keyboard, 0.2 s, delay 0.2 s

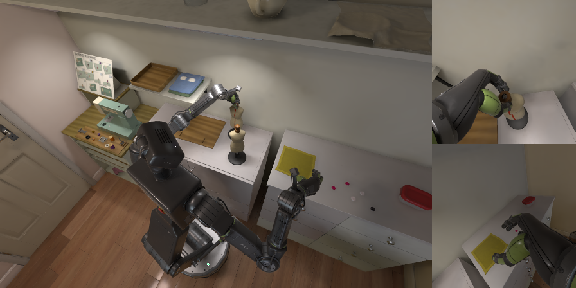R 322 793 423, 7 59 81, 100 -4 -5, 67, tips 15 8 124, 23 90 126, 6 90 125, -10 40 66, -21 39 60. L 67 855 949, 36 93 -6, -17 0 -99, 26, tips 15 -26 124, 24 -65 125, 7 -69 125, -10 -43 56, -22 -42 51. Base. Camera 1147, -6 80 60, 100 7 0

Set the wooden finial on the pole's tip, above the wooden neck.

R> a12 r13 w34 q5 l3 x16 thumb 0 1 0 index -1 -8 0 middle 0 -7 0 ring -1 0 0 little 1 0 -1 L> a22 r7 s5 e1 z23 thumb 0 -1 0 middle 0 1 0 ring 0 1 4 little 1 1 2
